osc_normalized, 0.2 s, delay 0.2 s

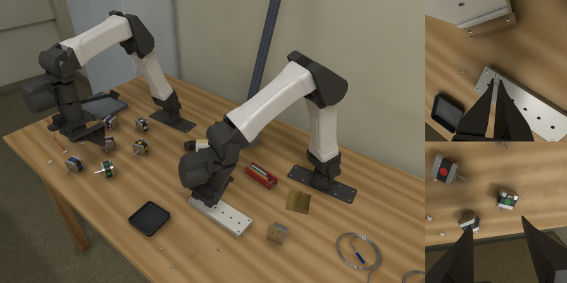R 397 -298 127, 7 6 -100, 1 100 6, 75. L 295 59 57, -10 -37 -92, -18 92 -35, 9. Camera 776 402 676, -64 -45 -62, -57 82 -1

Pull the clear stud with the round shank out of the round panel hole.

[0.000, 0.000, 0.000, 0.000, 0.000, 0.000, -1.00, -0.062, -0.052, 0.026, -0.168, 0.250, 0.010, 1.00]
